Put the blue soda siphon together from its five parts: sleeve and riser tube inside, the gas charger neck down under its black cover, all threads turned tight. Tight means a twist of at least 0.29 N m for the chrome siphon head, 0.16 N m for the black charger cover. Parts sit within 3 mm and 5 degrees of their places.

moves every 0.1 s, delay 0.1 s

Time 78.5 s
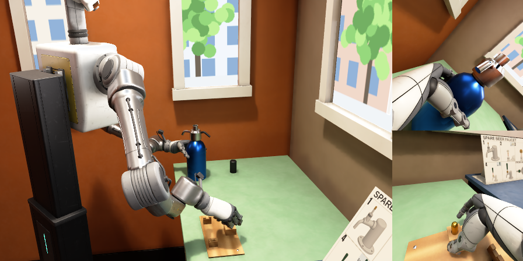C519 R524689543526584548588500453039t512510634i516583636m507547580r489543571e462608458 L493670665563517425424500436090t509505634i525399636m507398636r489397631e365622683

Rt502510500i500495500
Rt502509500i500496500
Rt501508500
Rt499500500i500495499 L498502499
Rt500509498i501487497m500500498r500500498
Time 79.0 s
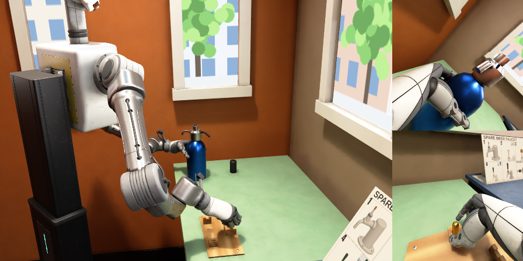C519 R524689543526584548588500453024t514522634i516577636m507547580r489543571e462609458 L493670665564517425424500436090t509505634i525399636m507398636r489397631e365622683

Rt500501500i500499500m499500500r500500501
Rt501504500i500499501m500500501r500500501
Rt500504501i499499502
Rt501508500i500492500
Rt502510501i500494500
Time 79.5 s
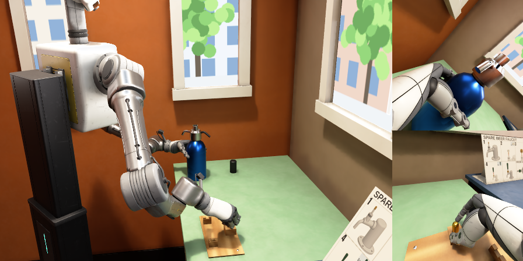C519 R524689543526584548588500453013t515529634i516569636m507547580r489543572e462609458 L493670665564517425424500436090t509505634i525399636m507398636r489397631e365622683

Rt502510500i501494499
Rt500502499i501495499m500500499r500500499
Rt500506497i501490497m500500497r500500497
Rt501509496i502487496m500500496
Rt501511497r500500497
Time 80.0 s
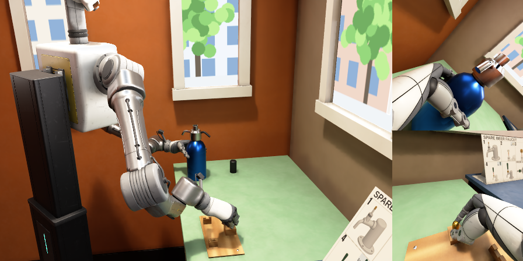C519 R524689543526584548588500453005t516534634i517563635m507547578r489544569e462609458 L493670665564517425424500436090t509505634i525399636m507398636r489397631e365622683

Rt501511497i502491497m500500497r500500497
Rt501510497m500500497r500500497
Rt501510497m500500497r500500497
Rt501510497i501491497m500500497r500501497
R500495500
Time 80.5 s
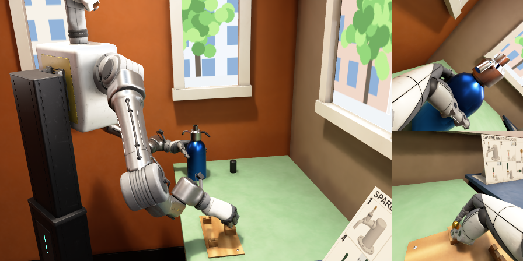C519 R524689543526584548588500453004t516534633i518563635m507547573r489544565e462609458 L493670665564517425424500436090t509505634i525399636m507398636r489397631e365622683

R502489500t501510497m500500497r500501497e496499498 Lt506468503i497525500m499512499r501505500
R507482501e494499498 Lt506468503
R513478501t501510497m500500497r500501497 Lt506468503
R523472505500498499500 Lt506468503
R531467510500496499500m500501498r500501499 Lt506468503r500506501
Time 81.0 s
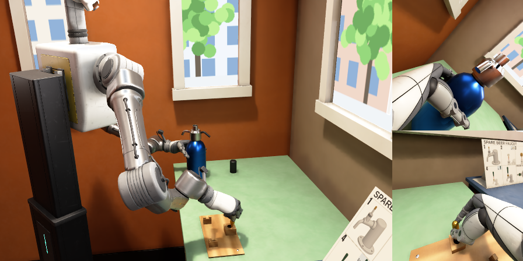C519 R528682543526584548588500453004t516535633i518563635m507547570r489545561e461607457 L493670665564517425424500436090t509505634i524399636m506398636r489397631e365622683

R526464522500491500500e538482500 Lt506468503
R515463535500486500500e541482503 Lt506468503m499511499
R504464544500483500500e539484507 Lt506468503r500505500
R498466547500483500500e537487511
R494467548500482500500e536489514
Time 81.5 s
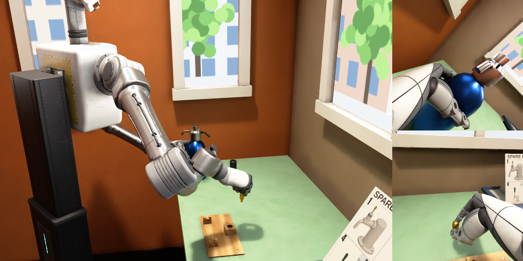C519 R536662562514584553597500475005t516535633i518563635m507548569r489546561e483598460 L493670665564517425424500436090t509505634i524399636m506398635r489398631e365622683

R493468548500482500500e536490516
R491469548500481500500e536490519
R490470549500481500500e536491522
R489471549500482500500e536493525
R489471550501482500500e535493528
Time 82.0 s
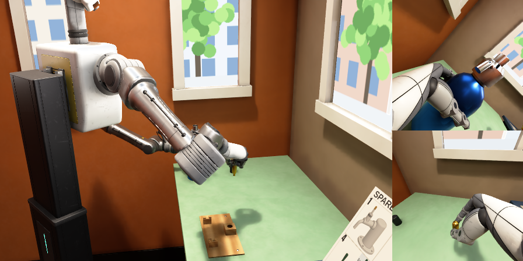C519 R531648584498584554600499505005t516535633i518563635m507548569r489546561e497594468 L493670665564517425424500436090t509505634i524399636m506398635r489398631e365622683

R488471550501482500500e535492531
R488471550500482500500e534492534
R488471550500482500500e533492536
R487471550500481500500
R486472550500481501500
